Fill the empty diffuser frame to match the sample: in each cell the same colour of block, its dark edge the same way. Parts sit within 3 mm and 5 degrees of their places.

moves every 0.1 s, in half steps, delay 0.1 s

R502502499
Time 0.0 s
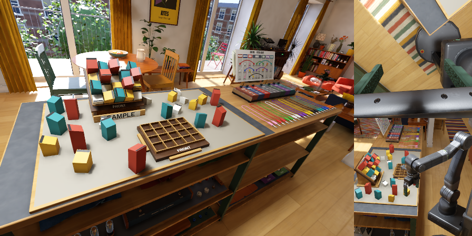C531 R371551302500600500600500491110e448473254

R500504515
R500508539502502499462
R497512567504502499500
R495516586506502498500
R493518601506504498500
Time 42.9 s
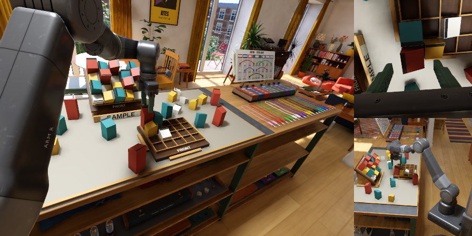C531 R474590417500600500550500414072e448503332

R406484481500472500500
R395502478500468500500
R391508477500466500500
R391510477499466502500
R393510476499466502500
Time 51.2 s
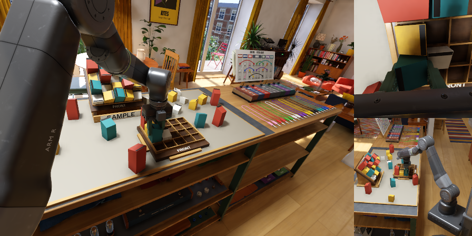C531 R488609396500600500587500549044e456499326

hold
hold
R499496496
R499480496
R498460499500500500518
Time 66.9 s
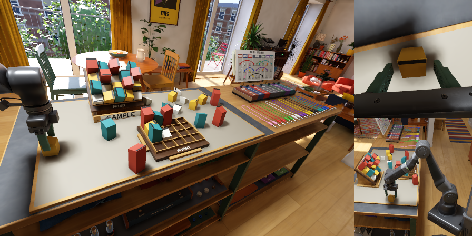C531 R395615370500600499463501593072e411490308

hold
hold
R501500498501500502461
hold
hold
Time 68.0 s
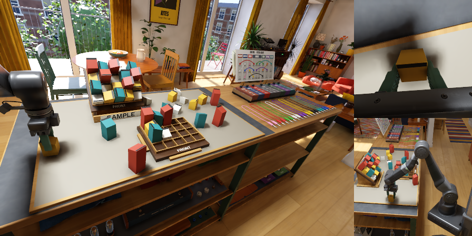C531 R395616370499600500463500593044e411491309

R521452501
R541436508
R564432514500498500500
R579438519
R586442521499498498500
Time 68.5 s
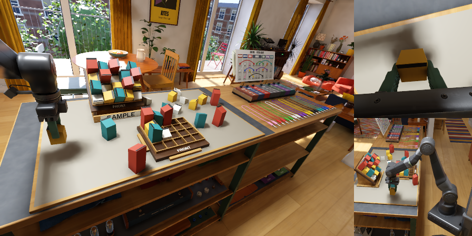C531 R405602373499600500462500592044e418485303

R590444522499496498500
R590444522
R592448521500498500500
R595460523
R600476526500496500500
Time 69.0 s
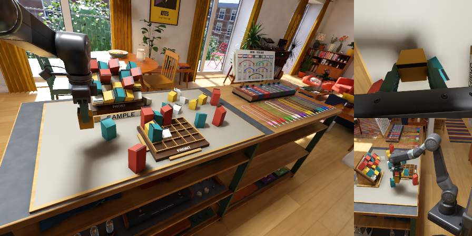C531 R430587379499600500460500592044e430482299

R604488525
R605490524501498498500
R604488527501498498500
R604490525499496498500
R604492525500496500500
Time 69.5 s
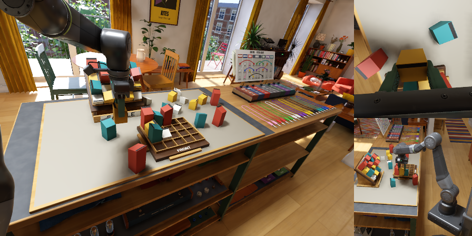C531 R458583386499600499457500590044e440484304

R604492525
R604494527501498498500
R604500527501496498500
R604502525
R604508525500498500500
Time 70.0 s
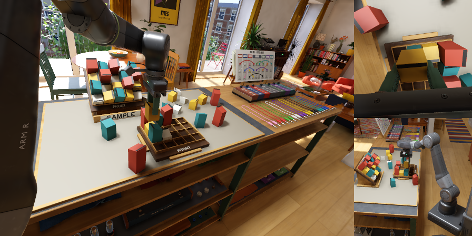C531 R486581394500600500454500589044e451489313

R599522524500496500500
R595540523
R588554520
R582562520501498498500
R575564518
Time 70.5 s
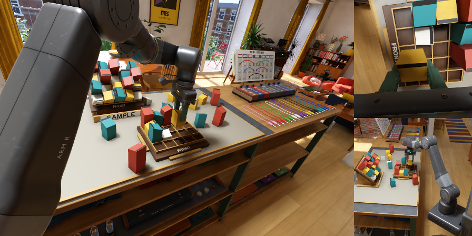C531 R513591400499600499452500588044e465500325

R564562516502498499500
R546554511500498500500
R528542505
R513522501
hold
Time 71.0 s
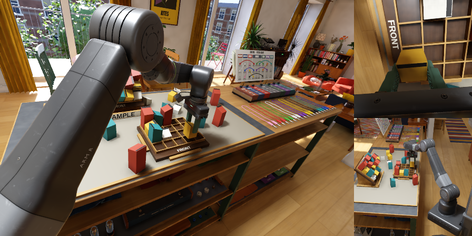C531 R526605403499600499451500587044e475513333

hold
hold
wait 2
R496500499
R493500498
hold
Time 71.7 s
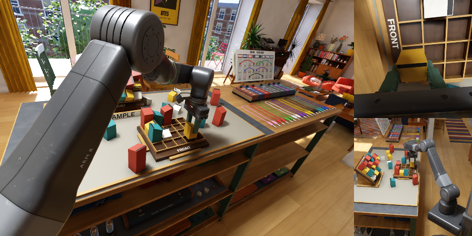C531 R526605404500600499451500587044e476513334

hold
hold
R498510499502500499500
R498520499
R499524498
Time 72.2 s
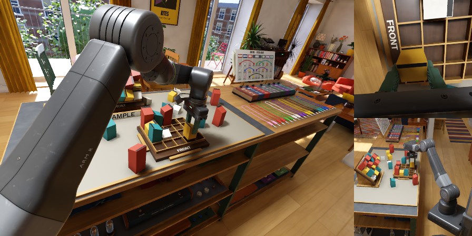C531 R526606404500600500451500587044e475513334

R499522498
R498522499
R498522499
R498514499
hold
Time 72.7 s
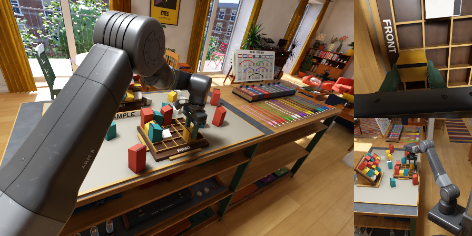C531 R526612404500600500451500587044e476515335

hold
R498502499501500498510
hold
R498502499500498500500
hold
R499490496
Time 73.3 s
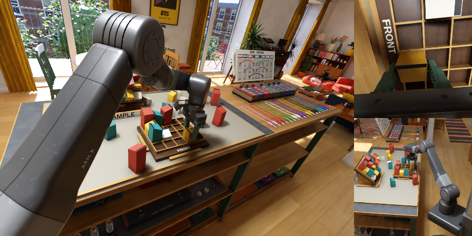C531 R526613404500600500450500587054e476515335

R497474497
R498458499500502500516
R498448499
R500448494500512500500
R505454486500534500500
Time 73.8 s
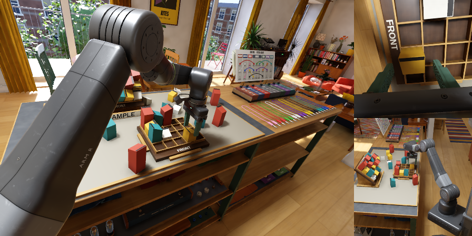C531 R526605404500600500451500587070e475512333

R508466481500554500500
R509474479500564500500
R509482477500570500500
R510486475500572500500
R510488475500572500500
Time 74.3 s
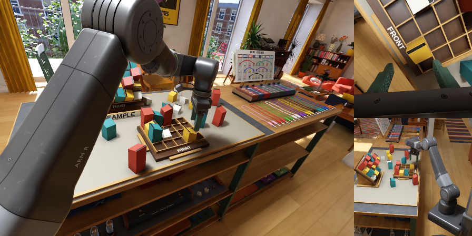C531 R528595399500600500498500600070e475508329

R510488475500570500500
R508492475498570501500
R508492475498572501500
R510492475499572498500
R510492475499572498500
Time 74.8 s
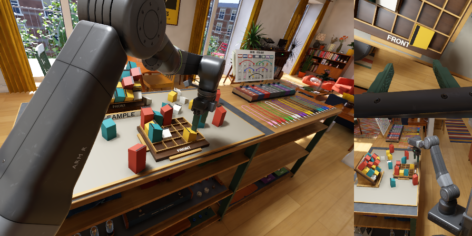C531 R531593393500600499561501580070e476505325

R510494475500572500500
R510494477500570500500
R509492477500570500500
R508492475500572500500
R510494475500572500500
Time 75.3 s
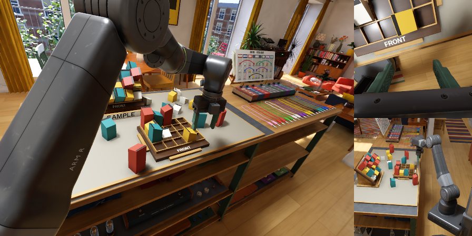C531 R534591387500600499597500525070e477502321

R510494477500572500500
R509494477500570500500
R508492475500570500500
R510492475500572500500
R510494477500572500500
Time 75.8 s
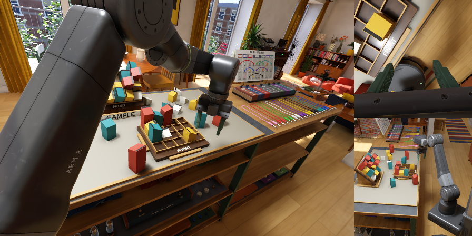C531 R537589381499600500591501459070e478499317

R509494477500572500500
R508492475500572500500
R510492475500570500500
R510494475500570500500
R510494477500572500500
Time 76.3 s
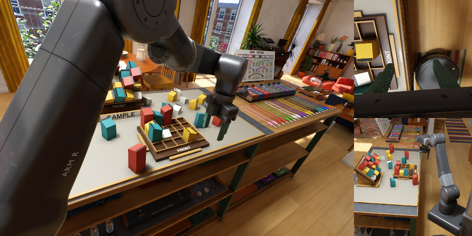C531 R541587374499600500545501411070e479497313

R510492477500572500500
R508494475500570500500
R508494475500570500500
R510494475500572500500
R510494477500572500500
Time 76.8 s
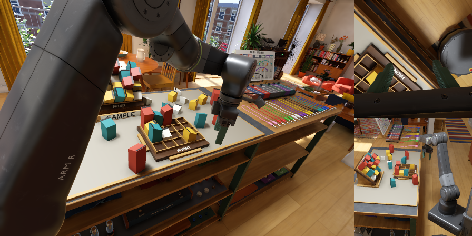C531 R544585368499600501480501402070e479495309

R509496477500572500500
R508496475499572498500
R510496475498570499500
R510496475500570500500
R510498477500572500500
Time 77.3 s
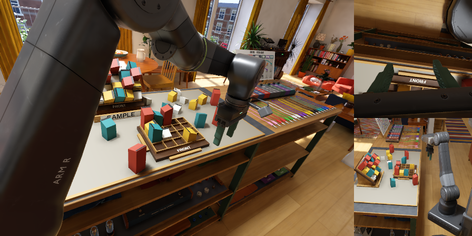C531 R547583362500600500423500436070e480493306

R509498477500572500500
R509500477500572500500
R510500475500572500500
R508502475500568500500
R509502477499564498500
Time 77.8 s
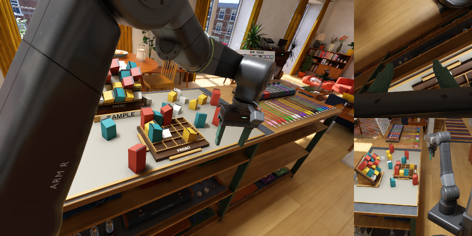C531 R550583356500600500400500498070e481492303

R508506481499554498500
R504510484500542500500
R501510489500526500500
R498506494500512500500
hold
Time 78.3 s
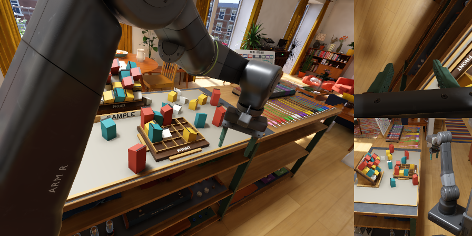C531 R552585352500600500409500542070e482492302

hold
hold
B500499500
B501495502
B503490504
B505484507
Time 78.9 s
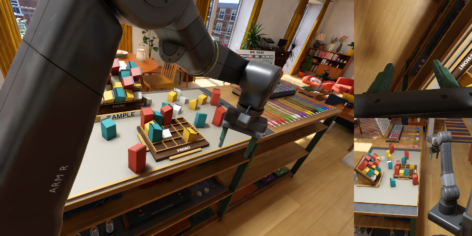C531 R552585352500600500410500543070e483492302

B507479509
B508474511
B509469513
B511464515
B513459517
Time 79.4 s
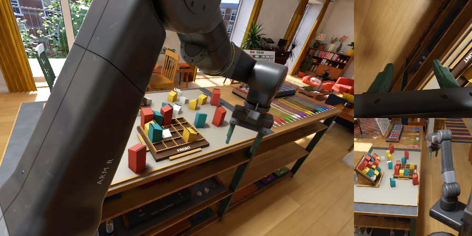C531 R561585359500600500408500540070e493492306

B514455519
B515452521
B516448522
B518444523
B519440525
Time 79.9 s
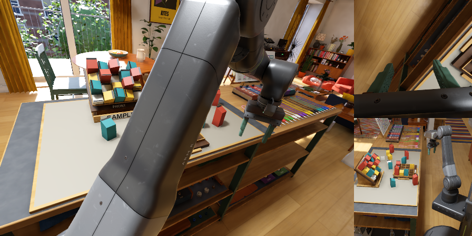C531 R577585373500600500406500533070e512490314

B520438526
B520436527
B521433528
B522432529
B523431530
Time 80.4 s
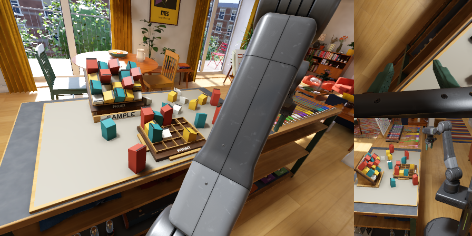C531 R599585395500600500403500523070e538490330

B523430530
B523429530
B523429530
R512498489 B522429529
B521430529
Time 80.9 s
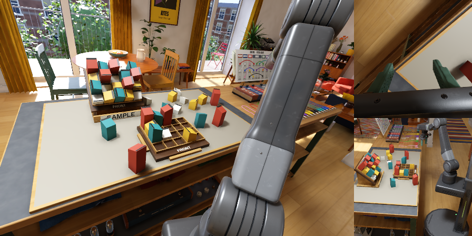C531 R619585423500600500401500512070e567490350

B521432529
B522432529
B522434528
B520437527
B519440525
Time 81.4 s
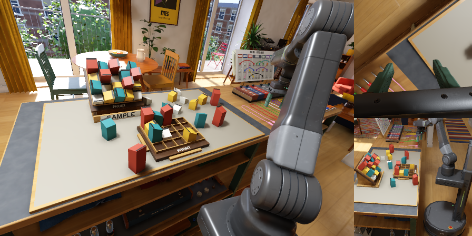C531 R637586450500600500400500501070e594492375

B518443524
B517446523
B516449522
B515453520
B513458517
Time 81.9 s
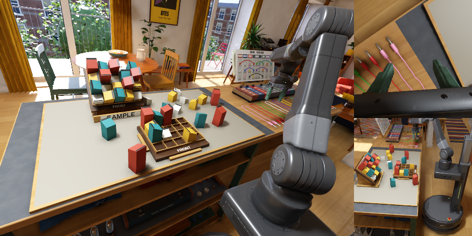C531 R648585475500600500400500492070e612492396

B511463515
B510467514
B509472512
B507477510
B505482508
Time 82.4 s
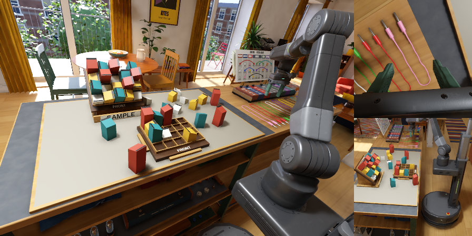C531 R654585491500600500401500487070e623492410

B503487505
B502493503
hold
hold
hold
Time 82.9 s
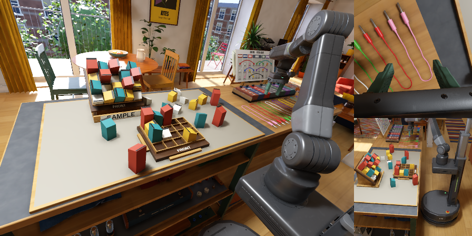C531 R656585496500600500401500485070e626492414

hold
R483496490500486500500
R462494481500470500503
R443490471500456500500
R431490464500446500500
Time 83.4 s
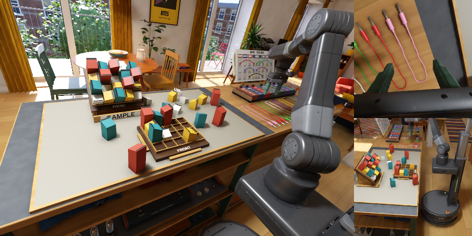C531 R652585494500600500403500474070e624490413

R422490460500438500500
R419490459500434500500
R419490459500434500500
R417494460500434500500
R417500460500434500500
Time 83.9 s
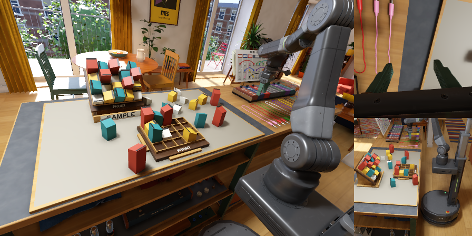C531 R632583484501600500433501426073e616484402

R417504460501434502500
R417504460499434502500
R419504459500434500500
R419506459500436500500
R417506460498436501500
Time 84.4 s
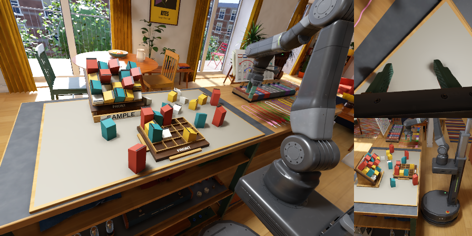C531 R609584474500600501489501401073e609480393

R418506461498434501500
R418506461501434502500
R419506459501434502500
R419506459500434500500
R419506459500434500500
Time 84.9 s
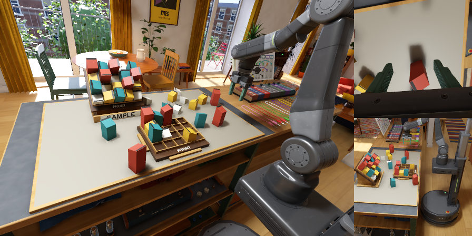C531 R587586464500600500549500413073e602479386

R420506461498434501500
R420506461498434501500
R417508460501436502500
R419508459501436502500
R422512460498434501500
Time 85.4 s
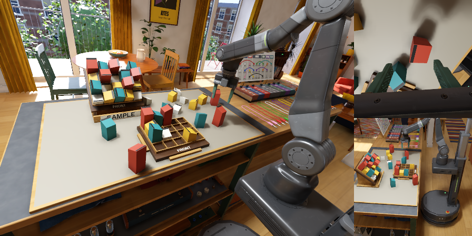C531 R564588454500600501591500458073e596479382

R424520464498438501500
R432530468501446502500
R450532476501458502500
R469530483498472501500
R485518491
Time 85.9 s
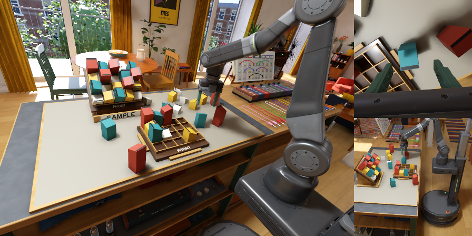C531 R545594445500600500599500510073e587481382

R497506495501498502500
hold
hold
R502498499500500500500
hold
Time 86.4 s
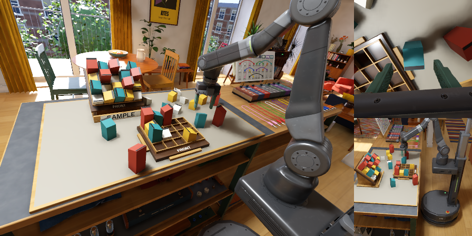C531 R543597444500600500599500516073e585482383

R502508499
R504524499
R503542497
R501556498
R501556498
R502540499
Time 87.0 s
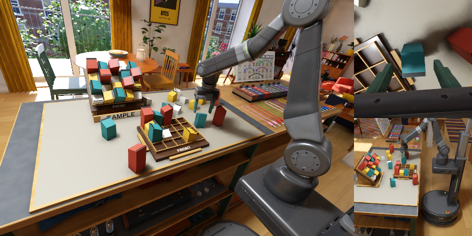C531 R543605444500600500599500516073e581484387

R502520499500500500460
R502506499
hold
hold
hold
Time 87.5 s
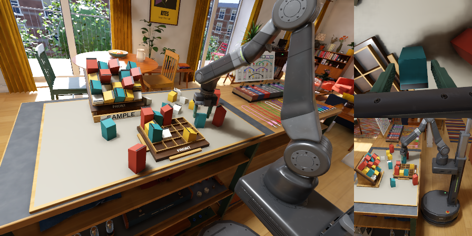C531 R543611444500600500599500516052e578486389

hold
R501492498
R501480498
R498460492500504500500
R494438483500512500500
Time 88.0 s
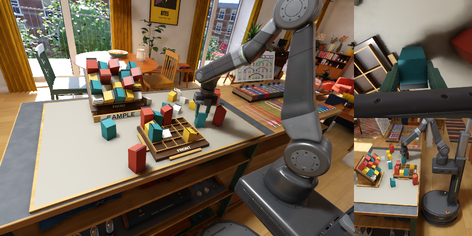C531 R543610444500600500599500516044e579485389

R484426469500522500500
R473424453500534500500
R465432439500546500500
R459444428500554500500
R455452423498556501500
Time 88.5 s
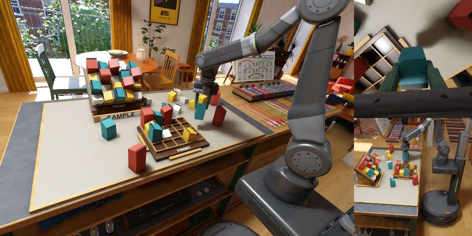C531 R537592434500600500599500490044e587479377

R455454421498558501500
R454464419501560502500
R453480415501562502500
R454498417498562501500
R455510423498560501500
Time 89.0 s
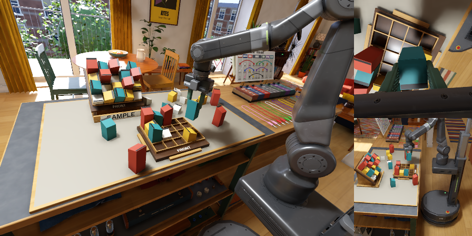C531 R525582412500600501579500439044e590477366

R463518435499548502500
R474524455501534502500
R487520474500520500500
R496510491498508501500
hold
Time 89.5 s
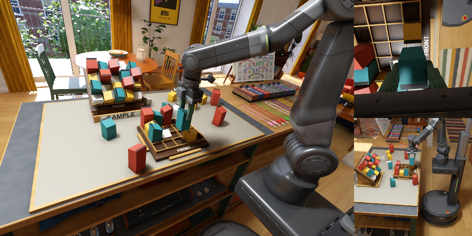C531 R515586397500600500550500414044e585478362

hold
R502498499
hold
hold
R505498503
hold
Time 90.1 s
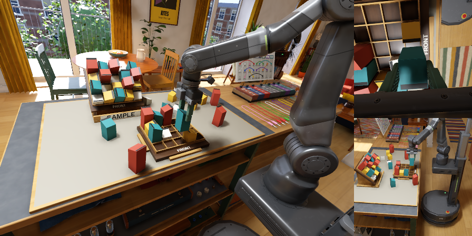C531 R515587397500600500550500413044e585478363

hold
hold
R504512499
R504530499502502499500
R504552501
R502562499
